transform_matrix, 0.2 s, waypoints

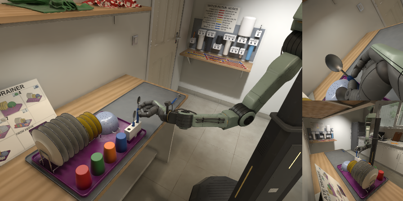R 97 723 162, 10 94 -32, 99 -11 -2, 0, tips 22 42 129, 24 68 131, 8 53 81, -13 50 72. Base. Camera -712 765 726, 85 -11 -52, -8 -99 9
matrix: 0.054 0.994 0.100 0.097 0.320 -0.112 0.941 0.723 0.946 -0.018 -0.324 0.162; gripper: 0.000; thumb: 0.022 0.042 0.129; index: 0.024 0.068 0.131; middle: 0.008 0.053 0.081; ring: -0.013 0.050 0.072
base: 0.000 0.000 0.000

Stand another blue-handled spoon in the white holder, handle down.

matrix: 0.054 0.994 0.100 0.097 0.320 -0.112 0.941 0.723 0.946 -0.019 -0.324 0.157; thumb: 0.022 0.045 0.128; index: 0.025 0.065 0.130; middle: 0.008 0.053 0.080
